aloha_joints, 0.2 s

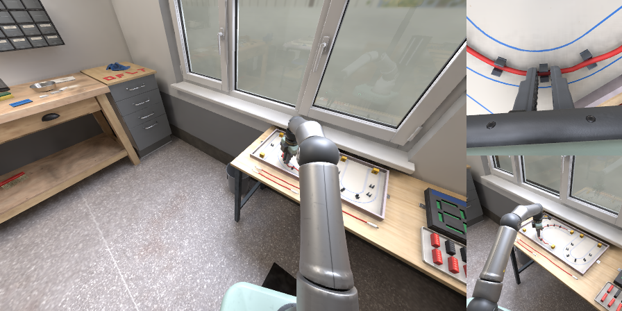R joints -6 57 -6 58 5 66 59, 719 42 29, 0 0 -100, -85 -52 0, 14. Torso joints 350. Base. Camera 14 170 658, 72 17 -67, 23 -97 0
[-0.110, 0.991, -0.102, 1.011, 0.094, 1.148, 1.037, 0.13, 0.350, 0.000, 0.000, 0.000]

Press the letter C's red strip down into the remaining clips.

[-0.110, 0.994, -0.101, 1.012, 0.094, 1.142, 1.035, 0.13, 0.350, 0.000, 0.000, -0.001]
